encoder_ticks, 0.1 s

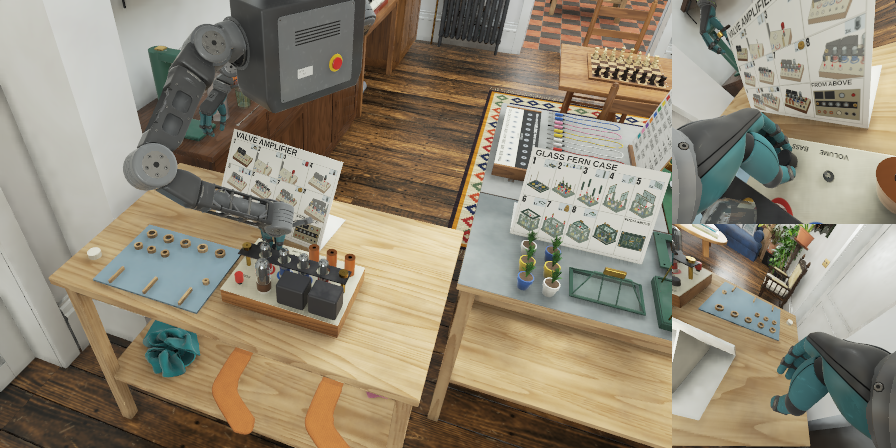R joints 43 22 -73 98 68 -62 -36, 378 76 1054, 0 -1 -100, -17 99 -1, 34, tips 15 22 125, 24 72 126, 7 71 126, -10 40 66. L joints -37 54 -86 107 -81 -68 114, -119 187 904, 0 -1 -100, -96 29 0, 19, tips 15 -30 124, 24 -65 125, 6 -63 125, -10 -43 56. Torso joints 602. Base. Camera -1074 827 1936, 57 -53 -63, -66 -75 3
2543,2298,1221,3167,2824,1345,1638,34,15,22,125,24,72,126,7,71,126,-10,40,66,1628,2664,1064,3262,1123,1278,3343,19,15,-30,124,24,-65,125,6,-63,125,-10,-43,56,602,0,0,2048

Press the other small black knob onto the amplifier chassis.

2543,2298,1221,3167,2824,1346,1638,34,14,22,125,24,72,126,7,71,126,-10,40,66,1631,2657,1066,3249,1124,1283,3348,4,17,-51,117,23,-52,121,6,-55,122,-10,-43,56,602,0,0,2048
